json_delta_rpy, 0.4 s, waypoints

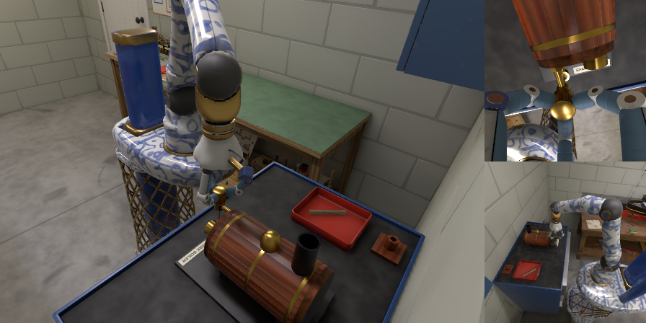R 426 -215 140, 0 0 -100, -70 -71 0, 21, tips 0 -21 132, 15 8 132, -16 9 132. Base. Camera 745 -538 540, -52 64 -57, 76 65 5

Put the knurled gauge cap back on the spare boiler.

{"arm": {"position": {"x": -0.8, "y": 2.2, "z": -0.3}, "rotation": {"roll": 0.5, "pitch": 0.1, "yaw": -47.0}, "grip": 0.05, "thumb": {"thumb_x": 0.0, "thumb_y": 15.8, "thumb_z": -11.0}, "index": {"index_x": -21.1, "index_y": -9.2, "index_z": -16.0}, "middle": {"middle_x": 21.4, "middle_y": -13.6, "middle_z": -18.9}}, "base": {"forward": 0.5, "left": -0.5, "turn_left": 0.0}}
